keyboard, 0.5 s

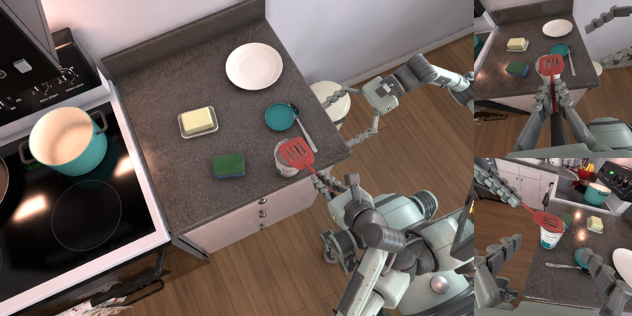R 204 844 421, -80 47 -36, -41 0 91, 116. L 149 829 265, -33 64 70, 88 -5 47, 8. Camera 1007, -7 93 37, 100 7 0

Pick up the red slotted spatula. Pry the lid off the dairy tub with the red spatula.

L> a5 r11 w10 x7
